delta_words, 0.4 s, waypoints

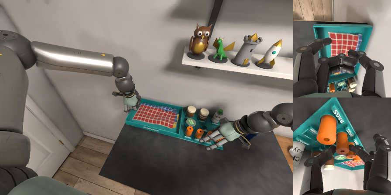R 335 586 338, -32 90 30, -70 -1 -71, 27, tips 0 -22 145, 23 78 145, 0 22 146, -23 78 145. L -68 535 489, 10 95 29, 30 -31 90, 0, tips 0 22 137, 23 -32 146, 0 20 110, -23 20 110. Base. Camera 651, 0 69 72, 100 0 0

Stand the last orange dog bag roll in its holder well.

R down 3 close 15t500508498i500501499m500487496r500500500 L right 0t500501501i500499500m500500500r500500501 B500500500
